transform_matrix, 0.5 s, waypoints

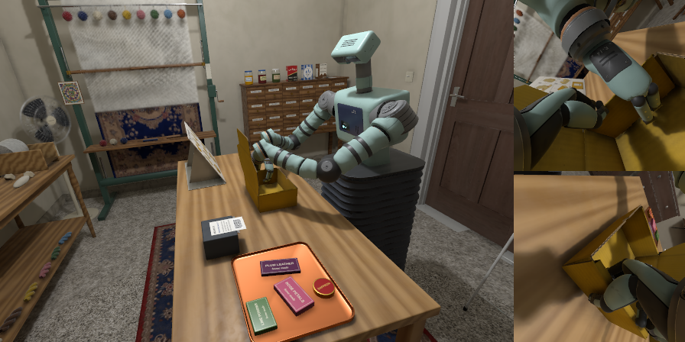R 472 -136 35, 26 -27 -93, 7 96 -27, 8, tips 12 32 103, 18 52 105, 3 53 105. L 533 -121 74, 12 -14 -98, -10 98 -16, 0, tips 29 -56 83, 17 -35 54, 5 -34 54. Base. Camera 788 999 576, -22 -90 -39, -96 26 -6
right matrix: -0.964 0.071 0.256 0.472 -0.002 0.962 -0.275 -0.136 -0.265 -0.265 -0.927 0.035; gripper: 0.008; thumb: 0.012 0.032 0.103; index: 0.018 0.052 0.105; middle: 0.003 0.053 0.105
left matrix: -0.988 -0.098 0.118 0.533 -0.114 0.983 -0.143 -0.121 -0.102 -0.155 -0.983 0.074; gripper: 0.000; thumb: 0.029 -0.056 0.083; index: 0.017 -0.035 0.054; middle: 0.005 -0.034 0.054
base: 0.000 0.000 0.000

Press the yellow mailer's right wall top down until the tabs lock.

right matrix: -0.965 0.067 0.253 0.472 -0.003 0.963 -0.268 -0.135 -0.261 -0.260 -0.930 0.032; gripper: 0.000; thumb: 0.014 0.039 0.101; index: 0.018 0.050 0.105; middle: 0.003 0.051 0.104
left matrix: -0.988 -0.098 0.116 0.534 -0.113 0.985 -0.127 -0.119 -0.102 -0.139 -0.985 0.056; thumb: 0.029 -0.054 0.085
base: 0.000 0.001 -0.001
